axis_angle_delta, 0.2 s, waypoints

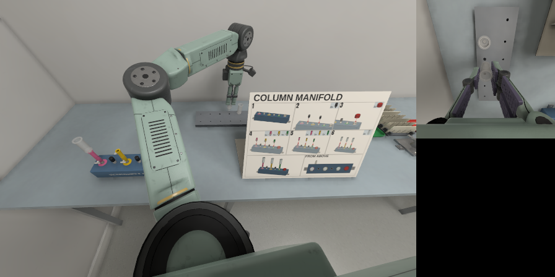R 771 -218 107, 0 0 -100, -99 16 0, 23. Base. Head -10 50. Camera 232 -14 488, 64 -11 -76, -18 -98 0

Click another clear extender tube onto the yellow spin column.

position: -1.6 3.3 3.5; rotation: 0.00 -0.10 0.99 0.7; gripper: 1.2
base: 0.0 0.0 0.0
head: 0.2 -0.2
